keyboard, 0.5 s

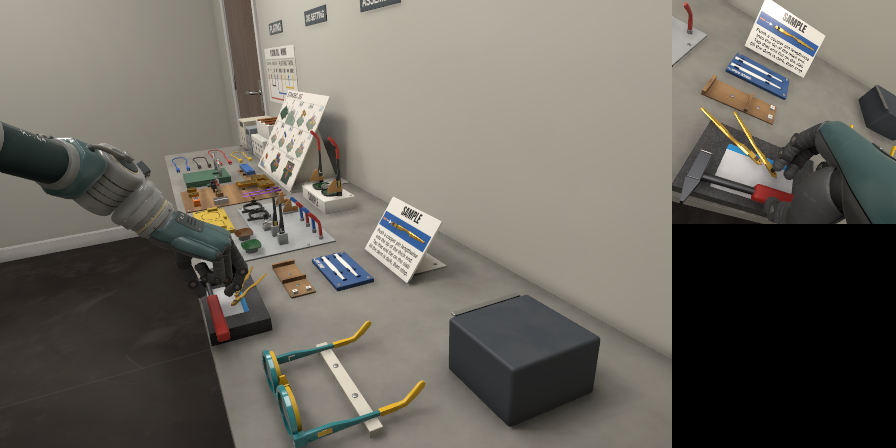R -211 322 626, -2 99 11, 98 0 18, 26, tips 15 26 124, 24 68 125, 6 67 125, -10 40 66, -22 39 60. Base. Camera 382, -3 35 94, 100 7 0

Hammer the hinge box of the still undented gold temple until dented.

> d19 r16 k6 q9 l1 z7 thumb 0 -2 0 index 0 3 0 middle 0 2 0
